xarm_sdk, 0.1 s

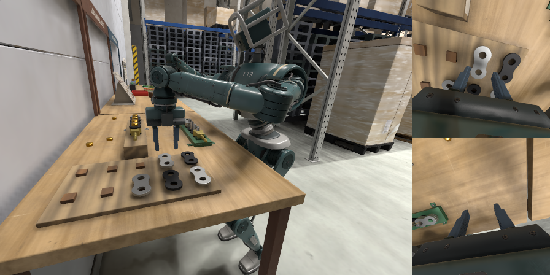R 301 -451 164, 1 1 -100, -19 -98 -1, 55. L 526 194 79, 0 0 -100, -99 13 0, 48. Base. Camera 674 741 307, -44 -83 -33, -89 46 4
right.set_servo_cartesian([300.7, -451.3, 163.8, -179.4, -0.4, -11.2])
right.set_gripper_position(429)
left.set_servo_cartesian([525.6, 193.7, 78.6, 179.9, -0.1, -97.6])
left.set_gripper_position(373)
base.move(0.0, 0.0, 0.0)

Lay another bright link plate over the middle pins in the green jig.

right.set_servo_cartesian([300.4, -451.1, 163.7, -179.4, -0.4, -11.2])
left.set_servo_cartesian([527.6, 191.5, 65.4, 180.0, -0.1, -97.5])
base.move(-0.1, -0.1, 0.0)
